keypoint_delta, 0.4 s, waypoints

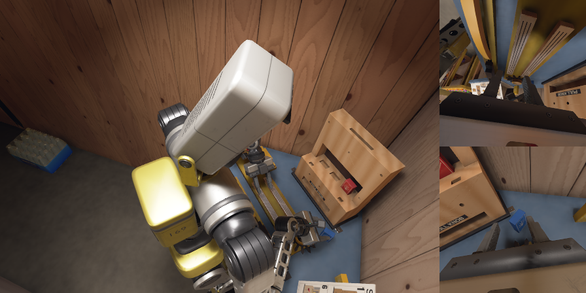R 384 956 337, 80 58 14, 15 4 -99, 58. L 177 934 505, 26 77 -59, 91 0 40, 44. Base. Camera 1018, -1 79 61, 100 1 0

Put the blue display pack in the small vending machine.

R527490443430505566497502593 B500500500
